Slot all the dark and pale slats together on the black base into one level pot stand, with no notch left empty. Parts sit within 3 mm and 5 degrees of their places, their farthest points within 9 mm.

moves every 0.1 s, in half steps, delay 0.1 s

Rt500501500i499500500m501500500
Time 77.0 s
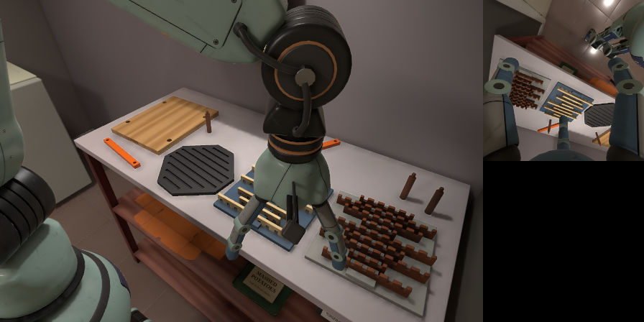C539 R513584313500600500421500561142t500418647i571541647m429541647e432489325

R502502502500502500500t500512500i490494500m510494500
R506504501500504500500
R513506503500510500500t500510499i491495499m509495499
R518510507500516500500t500507499i491495499m509495499
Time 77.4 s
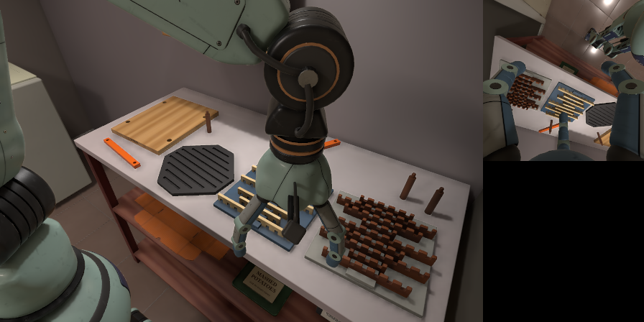C539 R514585313500600500423500564123t500430647i560535647m440535647e434490325

R524514509500522500500t500506500i490495500m510495500
R529516510500526500500t500505500i490494500m510494500
R531518512500526500500t500506500i489494500m511494500
R531518512500526500500t500507500i490494500m510494500
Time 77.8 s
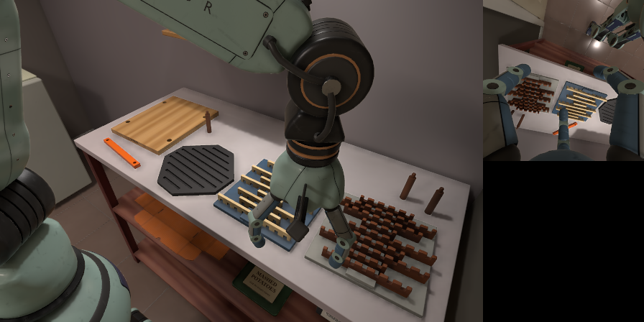C539 R520589316500600500436500577099t500438646i548528647m452528647e440492325

R531518512500528500500t500508500i490494500m510494500
R531518512500528498500t500509500i490494500m510494500
R531518512500526498500t500509500i490494500m510494500
R533518512500526500500t500509500i490494500m510494500
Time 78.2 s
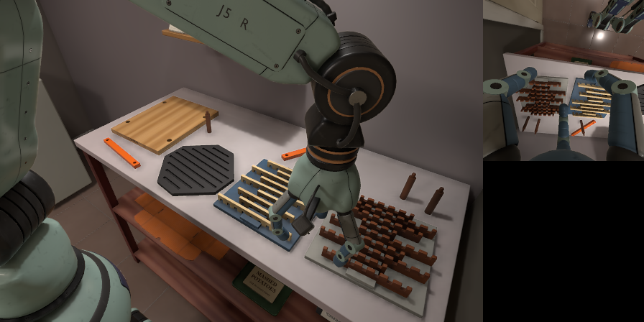C539 R527593318500600500453500588074t500449646i536521647m464521647e447495325

R533520512500528500500t500511500i490494500m510494500
R531518510500528500500t500512500i489494500m511494500
R531518512500526498500t500512500i489494500m511494500
R531518512500526498500t500512500i489494500m511494500
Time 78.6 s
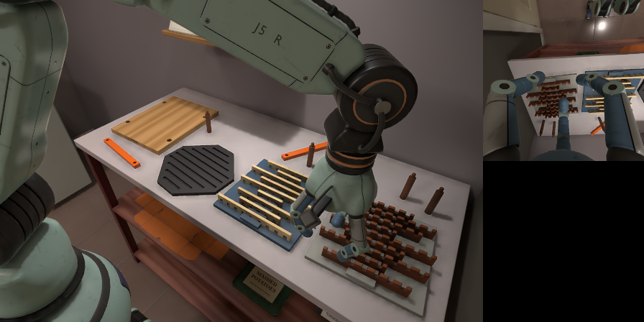C539 R534597321500600500472500596045t500463647i524514647m476514647e454499326

R531518512502526500500t500512500i494496500m506496500
R531518510502526500500t500512500i495497500m505497500
R531518510500528500500t500512500i497498500m503498500
R531518512500528498500t500504498i492495497m508495497
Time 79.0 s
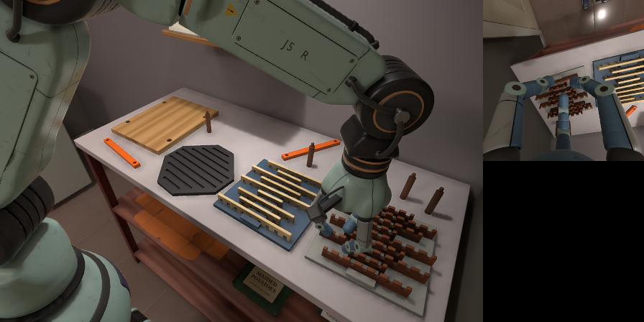C539 R541601323500600500492500600024t500478647i516510647m484510647e460504326

R531518512500526498500t500512494i480489489m520489489
R531518512500526500500t500504499i495497498m505497498
R531518512500528500500t500510497i492495495m508495495
R531518512500528500500t500497504i509506505m491506505
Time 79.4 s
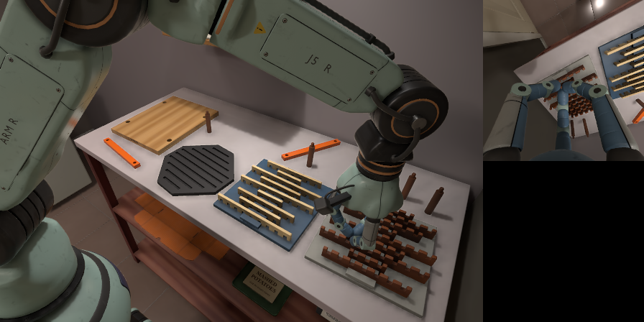C539 R547605326500600500513500599003t500487644i507503643m493503643e467509327

R531518510500526500500t500496503
R531520510500526498500
R531524512500528498500i503502501m497502501
R531528512500526500500m499501500
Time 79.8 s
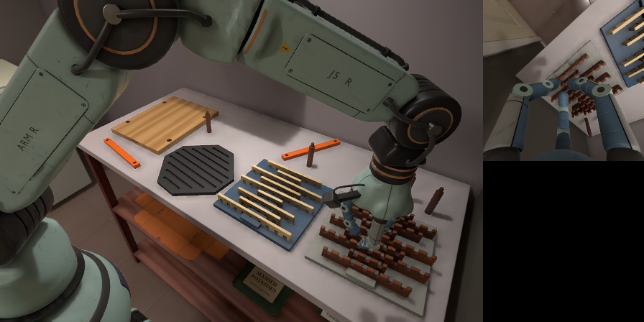C539 R554609328500600500533500594018t500483646i515508647m485508647e473515328

R533536512500526500500
R533544512500526498500
R527546511502524498500
R520544508502518500500
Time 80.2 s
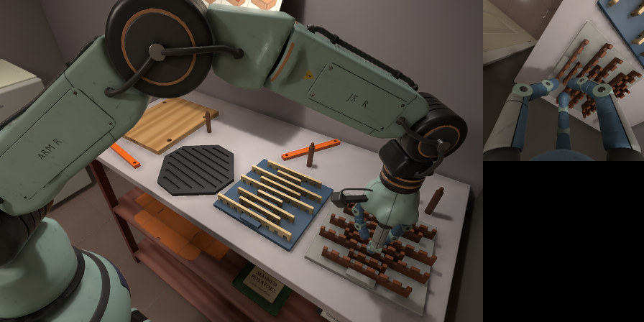C539 R561618331500600500551500586018t500483647i515508646m485509647e479523329

R513540503500512500500
R507538503
R502534502
R500534500
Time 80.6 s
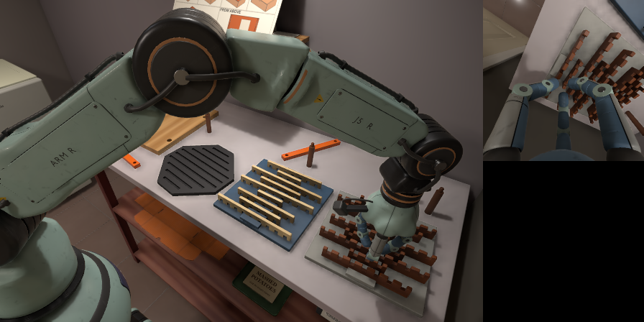C539 R563626332500600500555500583018t500483647i515508646m485509647e482528329

R500530500
R500530500
R500522500
R500514500
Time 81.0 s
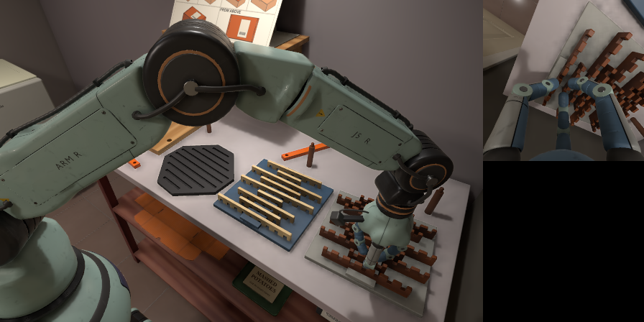C539 R563633332500600500555500583018t500483647i515508646m485509647e484531329

hold
hold
R500500500
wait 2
R498508500
R498522500502502500500
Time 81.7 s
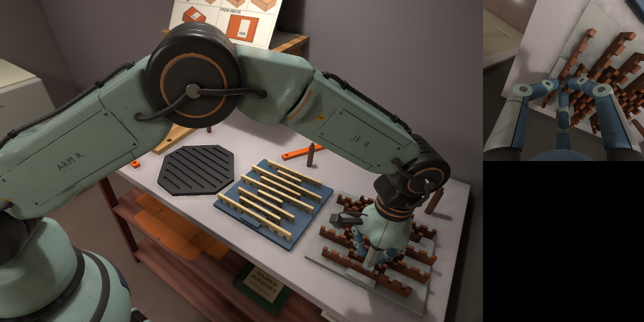C539 R563634332500600500555500584018t500483647i515508646m485509647e485532329

R498528500
R500528500t500501500i499500500m501499500
R500518500t500505500i496498500m504498500
R500510500
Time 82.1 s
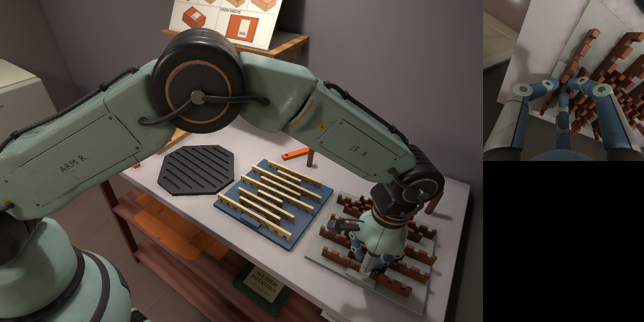C539 R562639332500600501556500583017t500484647i514508647m485508647e486534329

Rt500505500i496498500m505498500
Rt500499500i495497500m505497500
Rt500499500m500499500
Ri495496499
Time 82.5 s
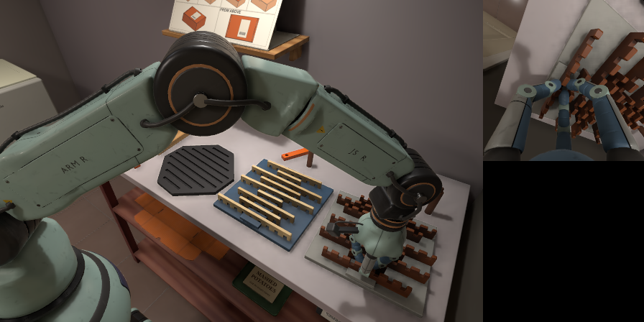C539 R562640332500600501556499583009t500486647i510506647m490506647e486534329

Ri495496499
Rt500504498i497497498m504497498
Rt500508497i493495495m509495496
R500492500t500511495i489493492m513493493
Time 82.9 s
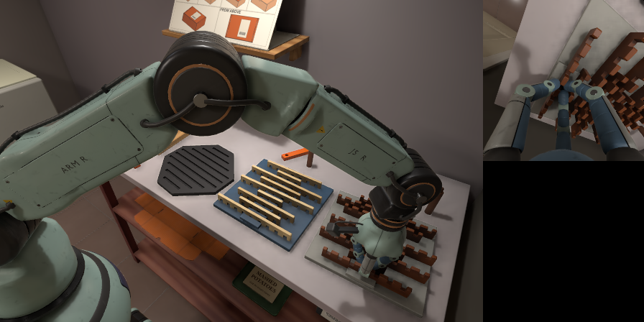C539 R562640332500600501556499583007t500485647i507505647m490506647e486534329

R500478500i489492492m511493493
R492462510t500510495
R479450525500502500500i490493493
R458456545m510494494
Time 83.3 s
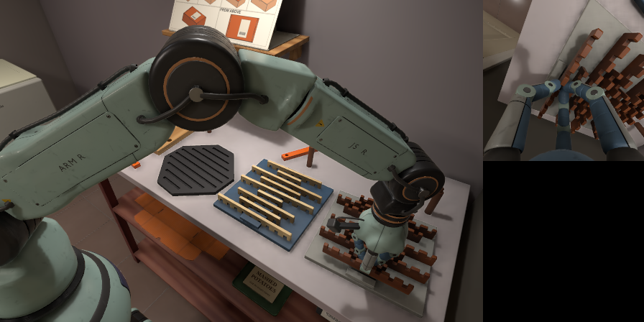C539 R561634333500600501556499583002t500487647i505504646m493504645e483529330

R440474567500504502500
R427492582500504502500
R419498592500504500500
R417498595500504500500
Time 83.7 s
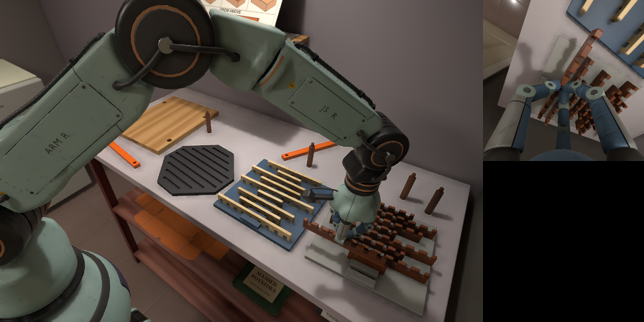C539 R550629346500600501558499582002t500487647i505504646m493504645e476521336

R416498597500504502500
R416498597500504502500
R415500595500506500500
R414500597
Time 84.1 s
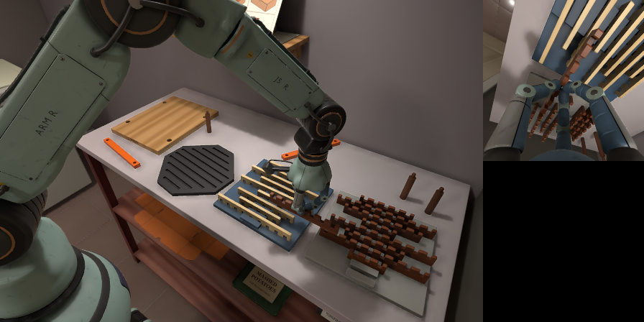C539 R529629369500600500561500579002t500487647i505504646m493504645e463511348

R414498597500504502500
R417498595500504502500
R416500597502506502500
R418500597t500510495i491493494
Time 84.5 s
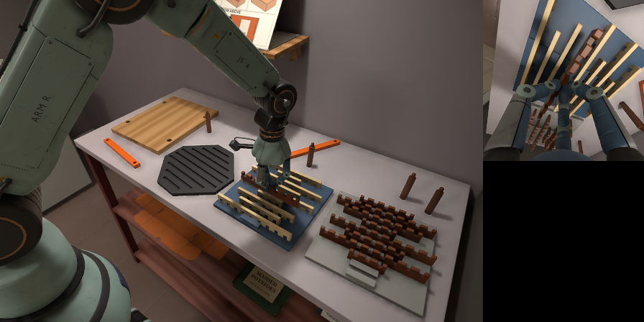C539 R512629388500600500563500577002t500487647i505504646m493504645e455509355

R416498597500504500500
R416498597500504500500
R417500595502504502500
R417500595502506502500
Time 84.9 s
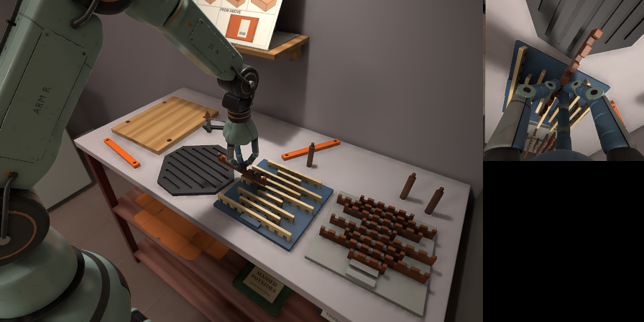C539 R494629409501600499566500575002t500487647i505504646m493504645e447508364

R418498597
R424506587500504500500
R439518570
R459526549500502502500
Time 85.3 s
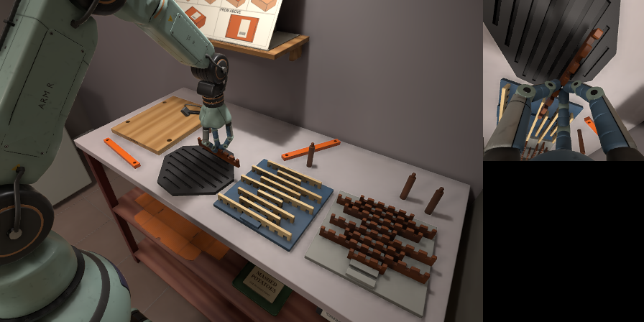C539 R474630431501600499569500573002t500487647i505504646m493504645e438512375

R477530527
R492524510
hold
R500502500502500500500
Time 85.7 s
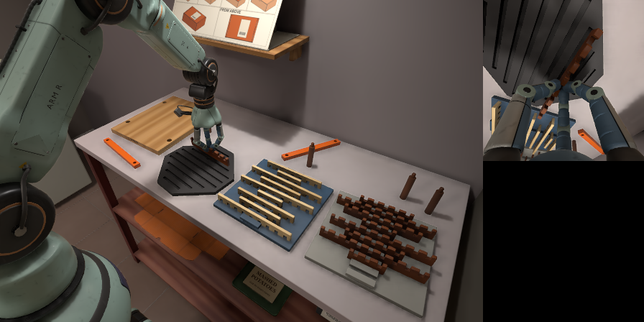C539 R470635437500600499569501572002t500487647i505504646m493504645e438515379

hold
hold
R498504502497500505500
R500514508492498512500
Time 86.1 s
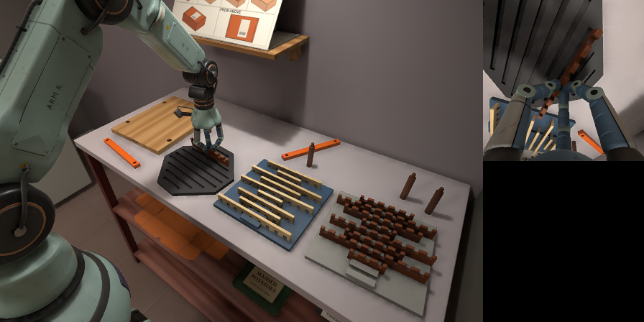C539 R470635437500600500569500572002t500487647i505504646m493504645e438515379

R497520507499498504500
R494518499514500491500
R491510494518500486500
R495508495511500492500
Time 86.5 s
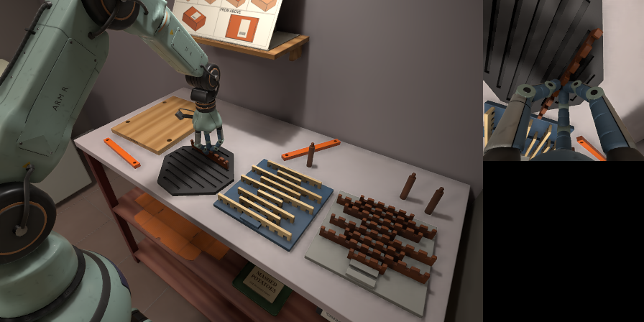C539 R469639437500600504569497572002t500487647i505504646m493504645e438515379

R500508500
R500506500
R499504496498500502500
R501504496t500511495i492493495
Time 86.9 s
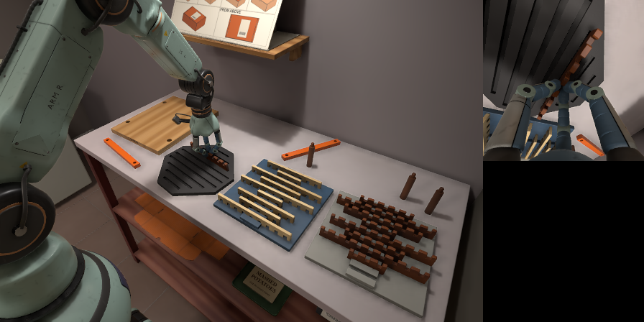C539 R468640437502600506569494572002t500487647i505504646m493504645e438515379

R504504501495500503500
R503506504491500506500
R503506505487500509500
R504506507487500509500
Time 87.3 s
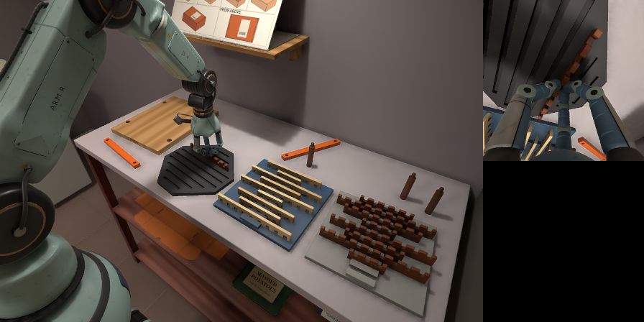C539 R469641437499600501569500573002t500487647i506505646m494505645e440518381

R503504505491500506500
hold
hold
Rt500507496i494495496m507495496
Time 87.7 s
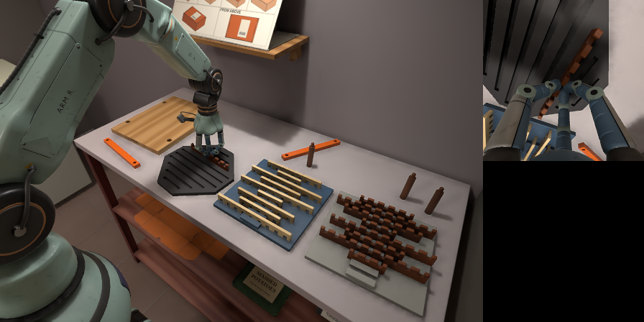C539 R469642438495600496569506572002t500487647i506505646m494505645e441521383

R500500500t500502499i498498499m502499499
Rt500499500i501501500m499501500
R500498500t500497500i503502500m497502500
R502488500t500495500i506503500m495503500
R504476497t500495499i508503500m495502500
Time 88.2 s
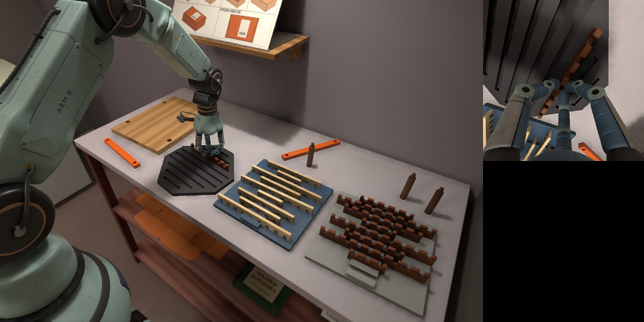C539 R469641438495600496569506572010t500483647i508507646m491507645e441520383

R515466485t500498500m495502501
R530464467500498500500t500501500
R550476447502496500500
R567492429
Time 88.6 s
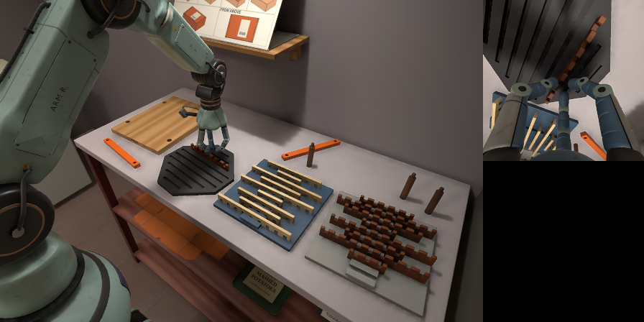C539 R476634431496600497568505573018t500482647i515509646m486509646e442515377

R579498416500496500500m499500500
R584498411500496498500
R585496409502496498500
R584498411500496498500
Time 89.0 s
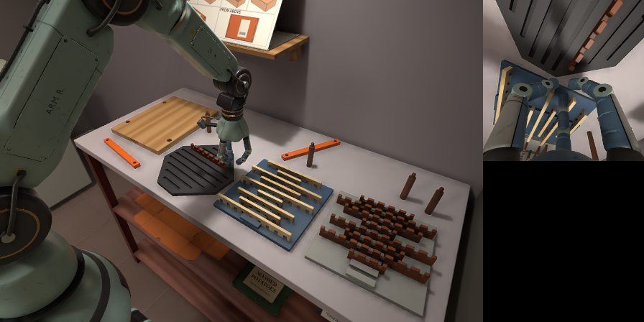C539 R494634412496600498566504575018t500483647i515509646m486509646e450513367

R584498411500496498500
R586498411500496498500
R586498411500496498500
R585498409500496498500
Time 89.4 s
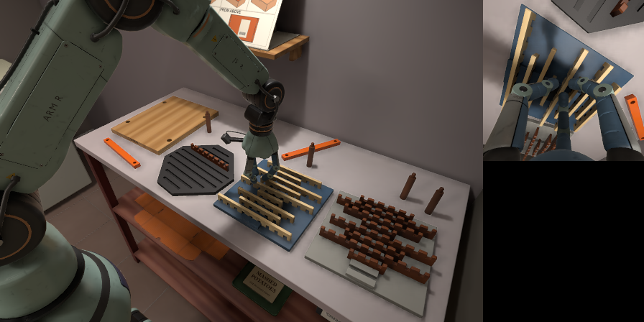C539 R513633393497600498563503577018t500483647i515509646m485509646e458513359

R585498409502496498500
R586498411502496498500
R586498411500496498500
R586498411500494498500
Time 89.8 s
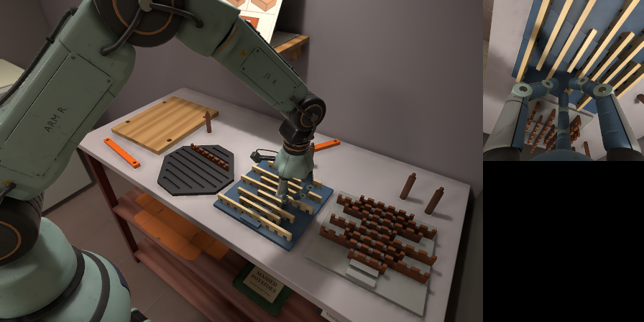C539 R531633373498600500561502579018t500483647i515509646m485509646e468517349

R586498411
R584498411500496498500
R585498409502496498500
R586498411502496498500
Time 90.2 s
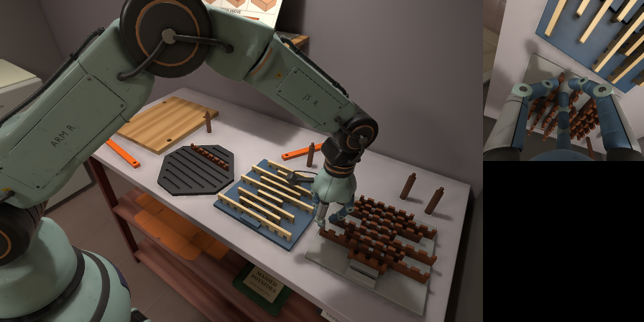C539 R550632353498600501558500582018t500483647i515509646m485509646e478524340

R576506421500496498500
R564514434
R544514454500498498500
R527510472
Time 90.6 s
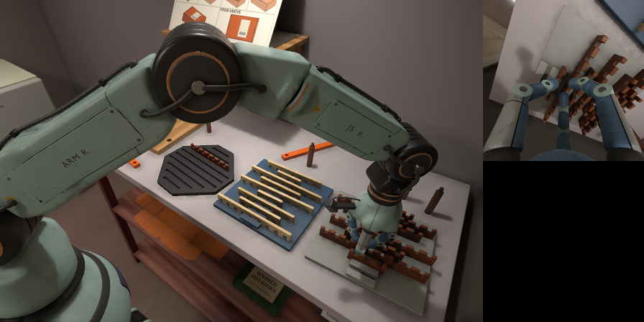C539 R564634339499600501556500583018t500483647i515509646m485509646e486534332

R512504487
hold
hold
hold
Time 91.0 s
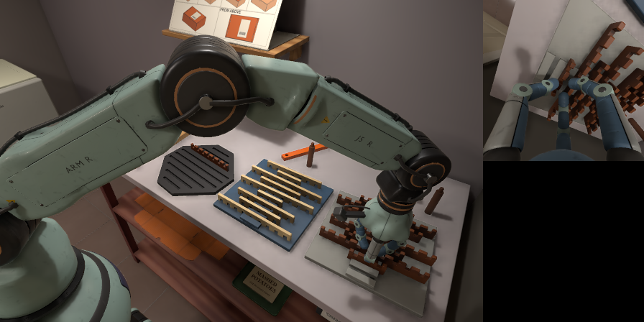C539 R566635337499600501556500583018t500483647i515509646m485509646e487536331

hold
R500508502
R500516502
R500522500
R500524500t500505500i496497500m504498500
